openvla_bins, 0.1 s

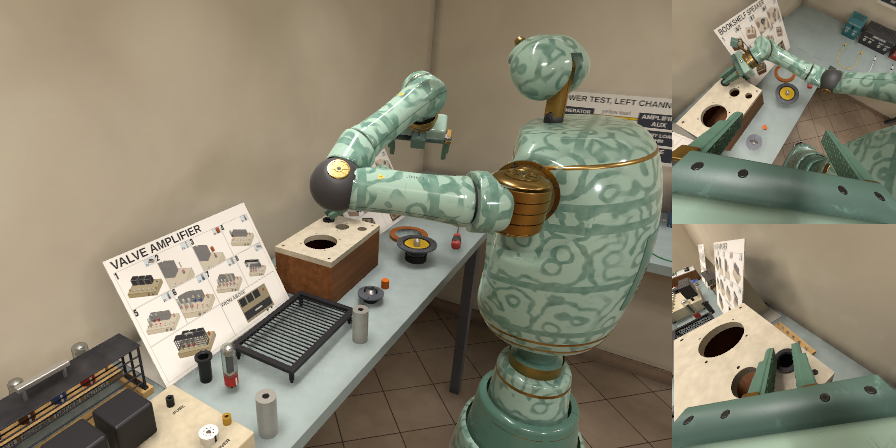R -17 -33 1513, -82 55 -19, -44 -36 82, 22. L 195 -174 1142, 10 41 91, 98 13 -17, 110. Base. Camera 735, 0 -92 -40

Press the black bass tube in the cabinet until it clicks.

128 129 128 128 128 128 51 128 128 128 128 128 128 255 128 128 128
